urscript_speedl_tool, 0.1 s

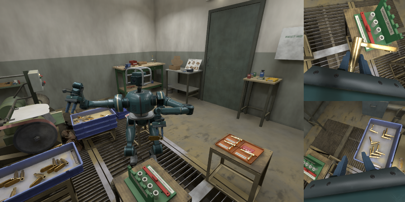R -639 442 972, -19 78 -60, -95 0 31, 44. L 42 694 975, 6 84 -53, -99 -1 -13, 27. Base. Camera 1437, -1 36 93, 100 4 0

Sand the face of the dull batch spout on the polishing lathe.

speedl(in_tool([0.000, 0.000, 0.000, 0.00, 0.00, 0.00]), a=5) # right
rq_move(154) # right
speedl(in_tool([0.000, 0.000, 0.000, 0.00, 0.00, 0.00]), a=5) # left
rq_move(254) # left
set_base([0.008, -0.104, -0.26])
